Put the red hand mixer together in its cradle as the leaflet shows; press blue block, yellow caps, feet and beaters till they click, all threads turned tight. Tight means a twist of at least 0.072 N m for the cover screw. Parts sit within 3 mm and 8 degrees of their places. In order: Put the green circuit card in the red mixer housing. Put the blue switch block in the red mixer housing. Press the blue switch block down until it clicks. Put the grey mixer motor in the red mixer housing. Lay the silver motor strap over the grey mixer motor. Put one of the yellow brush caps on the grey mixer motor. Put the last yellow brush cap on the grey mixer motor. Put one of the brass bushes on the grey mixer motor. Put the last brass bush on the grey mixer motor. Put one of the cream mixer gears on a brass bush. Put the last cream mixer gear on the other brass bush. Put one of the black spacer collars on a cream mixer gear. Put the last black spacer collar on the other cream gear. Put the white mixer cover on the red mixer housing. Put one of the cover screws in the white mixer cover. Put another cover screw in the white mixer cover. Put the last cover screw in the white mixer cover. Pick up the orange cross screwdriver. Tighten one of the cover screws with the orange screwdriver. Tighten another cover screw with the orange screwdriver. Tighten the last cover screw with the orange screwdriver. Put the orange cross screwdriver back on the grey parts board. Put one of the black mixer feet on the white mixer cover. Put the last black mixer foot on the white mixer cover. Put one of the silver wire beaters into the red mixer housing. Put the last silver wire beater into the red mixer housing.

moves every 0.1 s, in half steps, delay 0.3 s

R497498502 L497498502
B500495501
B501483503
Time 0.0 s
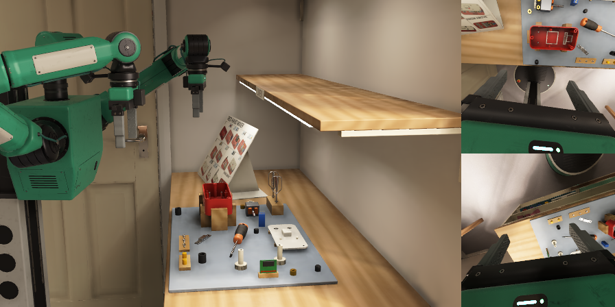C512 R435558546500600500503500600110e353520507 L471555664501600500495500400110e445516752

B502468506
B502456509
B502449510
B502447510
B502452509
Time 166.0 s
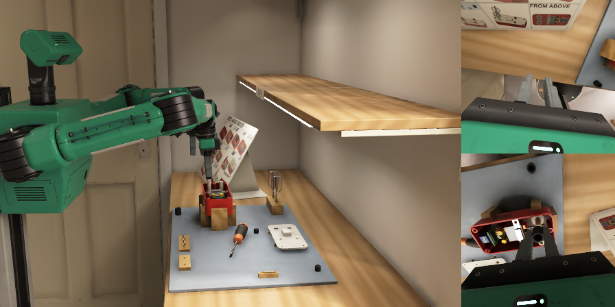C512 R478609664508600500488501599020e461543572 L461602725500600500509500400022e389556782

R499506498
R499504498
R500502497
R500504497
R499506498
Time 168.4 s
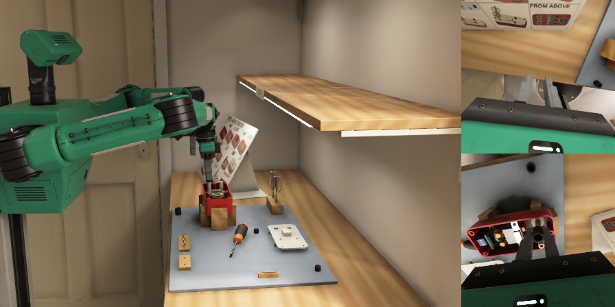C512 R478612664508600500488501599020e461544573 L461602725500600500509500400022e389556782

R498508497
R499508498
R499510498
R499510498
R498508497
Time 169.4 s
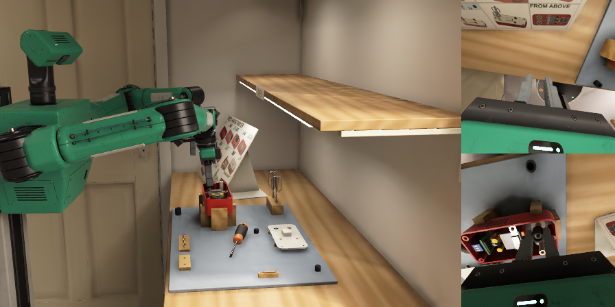C512 R478617664508600500487501599020e462547573 L461602725500600500509500400022e389556782

R498508497
R498508497
R499508498
R497508500
R497508500
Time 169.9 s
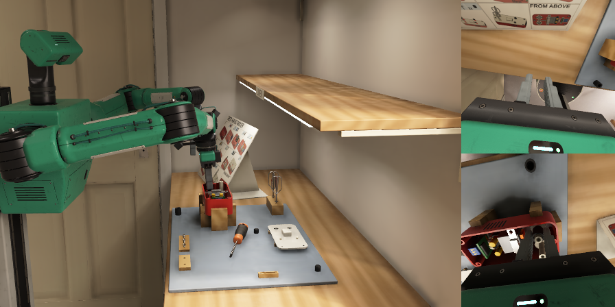C512 R479620664508600500487501599020e462549573 L461602725500600500509500400022e389556782

hold
R498502497
hold
R499498498
hold
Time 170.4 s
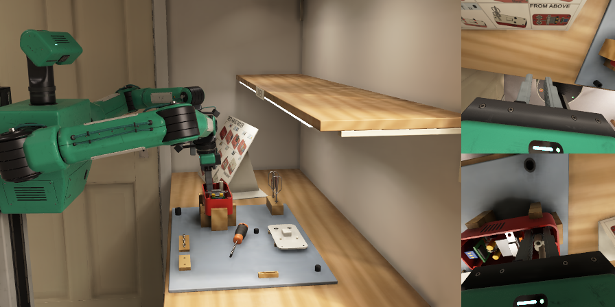C512 R478622664508600500487501599020e462550573 L461602725500600500509500400022e389556782

hold
hold
hold
hold
R498498497500500500510
R498498497500500500507
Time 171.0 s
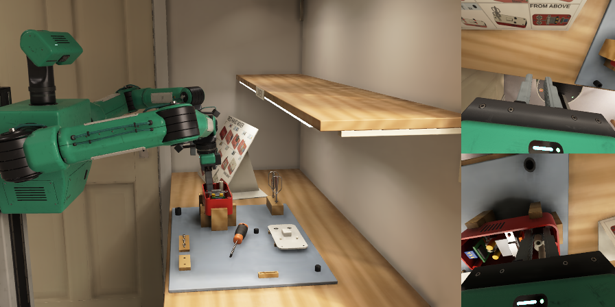C512 R479622664508600500487501599020e462550573 L461602725500600500509500400022e389556782

hold
R498482497
R498460497 L498498497500500500515
R497446495 L495496479
R496440491 L491494453
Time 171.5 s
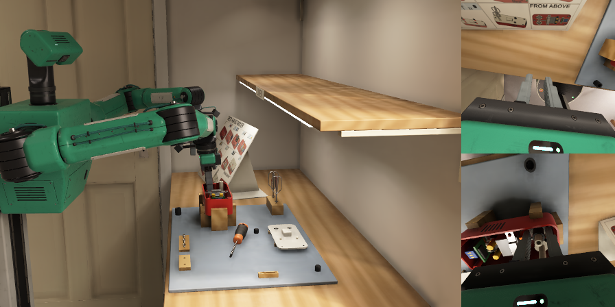C512 R479620664507600500487501599027e462549573 L461602725500600500509500400022e389556782

R495446469 L487496426
R493458441 L485500410500498500500
R488468418501500502500 L484504401e562470470
R484476401500500503500 L484510401
R482480392 L484514401
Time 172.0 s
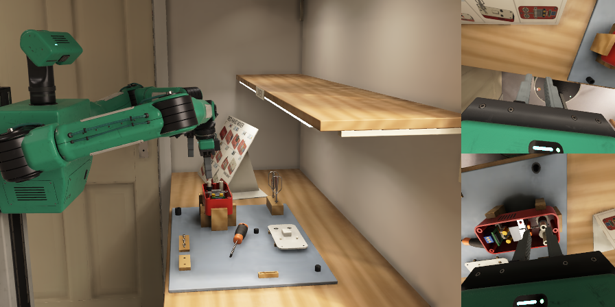C512 R478607658508600500488501599027e461542565 L459601711500600500510500400037e398553779

R483484390500500503500e483490397 L483520404
R484488391e477492396 L483526407500498500500
R484490391500500503500e474498401 L484532408
R483492390e468502400 L486542414
R481494388e461504400 L486554422
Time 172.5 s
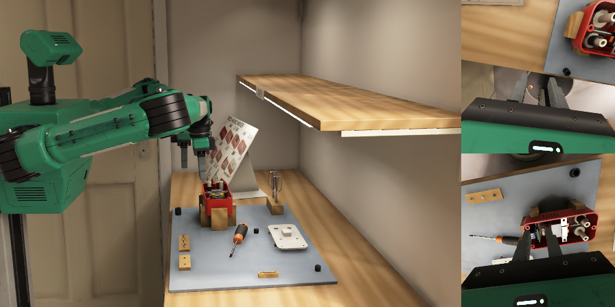C512 R474602630506600501488500599027e457539538 L456607685500600501511501401037e417546768

R483496390498500504500 L488564435
R483496390 L490572451
R484496391 L495568472
R484498391e438514409 L496558488e520526486
R483498390500500503500e431514414 L495536496
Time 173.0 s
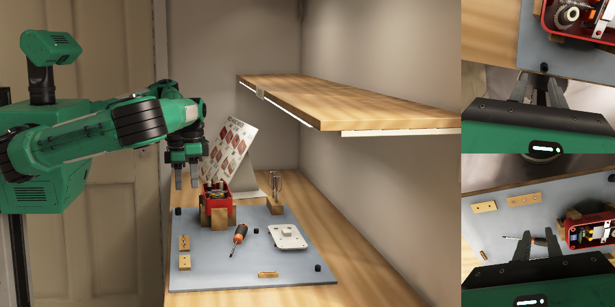C512 R469601597503600501488500599027e446540510 L453625665500600501511501401037e435550754

R481498391498500504500e429520418 L496512498
R481500391e427524425
R483500394e424524431
R485500407498502501500e431522444 L500500503
R488502425
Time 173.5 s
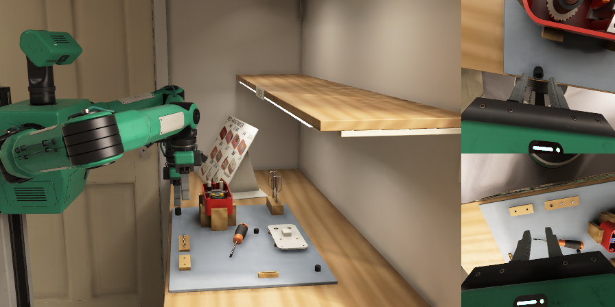C512 R465601571501600501487500599027e426545486 L453631663500600500511500401037e438553752

R493502456498500501500
R497500485 L498498501
R497498500498500501500
hold
hold
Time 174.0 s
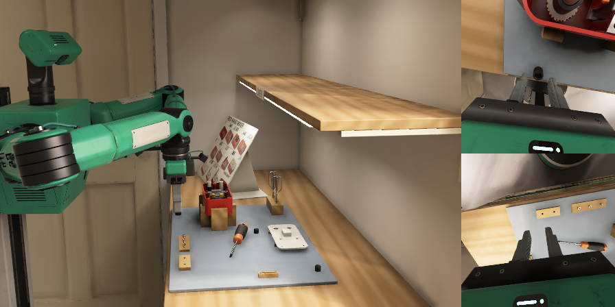C512 R463602555500600500488500599027e413550476 L453631663500600501511500401037e438553752

hold
hold
R498498504
hold
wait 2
L500514500
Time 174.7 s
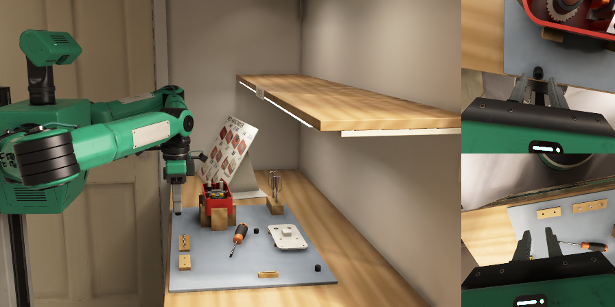C512 R463602555500600500488500599027e413549476 L453631664500600500511500401037e438553752

L500528500
L498534501
L498528501
L498516501
hold
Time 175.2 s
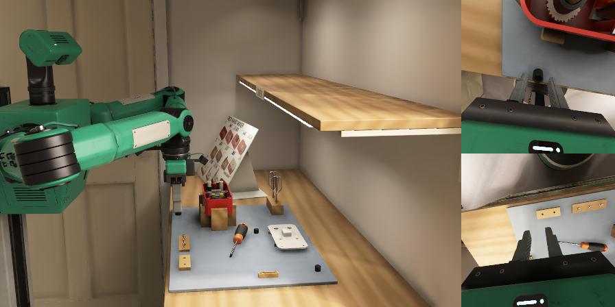C512 R463602555500600500488500599027e413550476 L453635663500600501511501401037e439556751

hold
L497498500500500500463
hold
hold
hold
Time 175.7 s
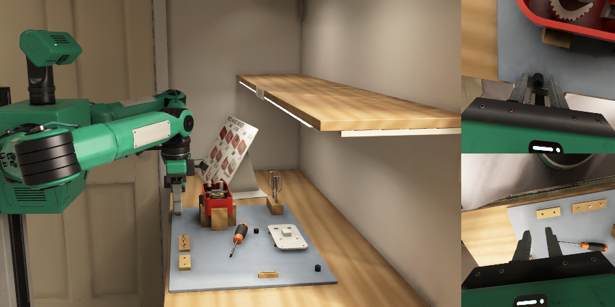C512 R463602555500600500488500599027e413549476 L453638664500600501511501401037e439557751

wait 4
L500500503
hold
hold
hold
L500466500
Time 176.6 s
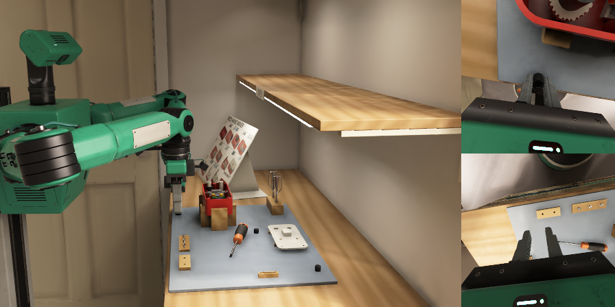C512 R463602555500600500488500599027e413549476 L453639664500600501511501401020e439558751

L504432502
L516408501e486450508
L530402504e487448502
L550406504e492458499
L566416507e497466492
L582434508e505476487
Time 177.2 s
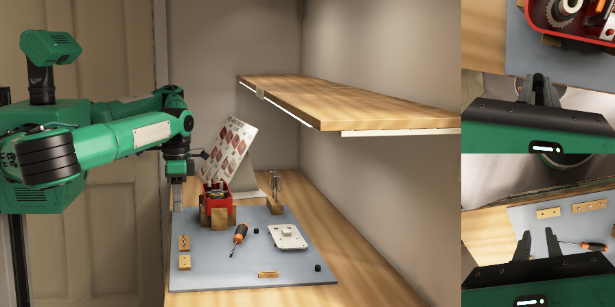C512 R462601555500600500488500599027e413550476 L457621664500600500511500401020e436548753

L592450508e513486481
L595468509e520494476
L587482509e521500475
R497498500 L563502506
L541512505
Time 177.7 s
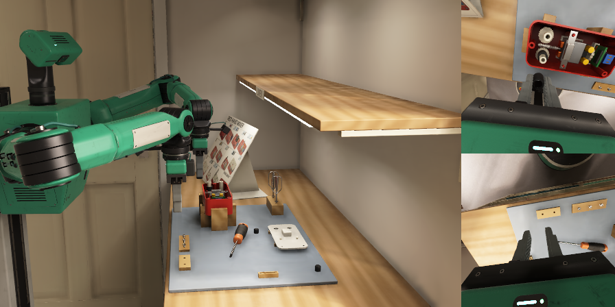C512 R463601555500600500488500599027e413549476 L479604666499600500511500401020e438542749

L517512503
hold
hold
hold
L498508501
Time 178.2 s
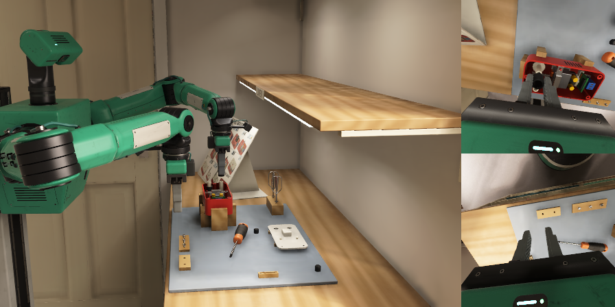C512 R463601555500600500488500599027e413549476 L489606667500600500511500401020e441544746

L497518500
L497518500
L497512500
L498506501
hold
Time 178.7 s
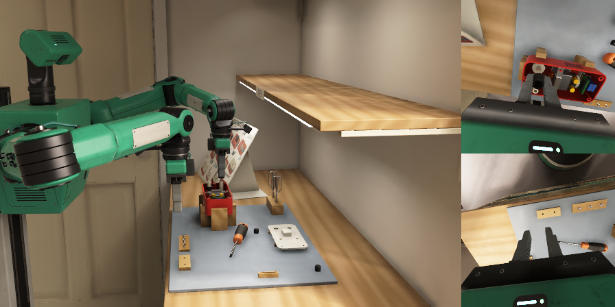C512 R463601555500600500488500599027e413549476 L489609667500600500511500401020e441545746

hold
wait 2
L497500500
L496504501
L497508502
L498510501
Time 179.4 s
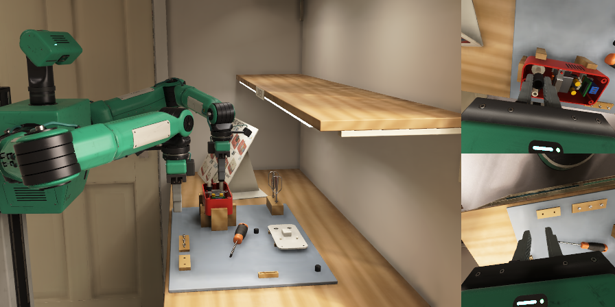C512 R463601555500600500488500599027e413549476 L489610667500600500511500401020e441546746

L498510501
L498510501
L498508501
L497508500
L496510501
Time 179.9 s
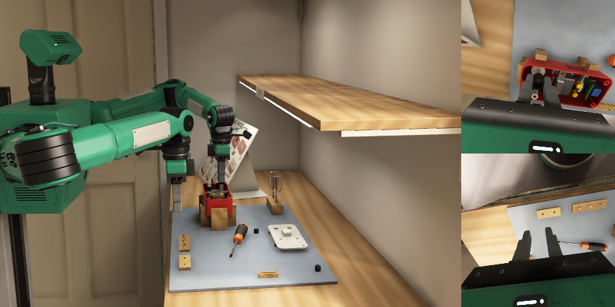C512 R463601555500600500488500599027e413549476 L489613667500600500511500401020e441547746

L497510502
L498508501
L498508501
L498508501
L498508501
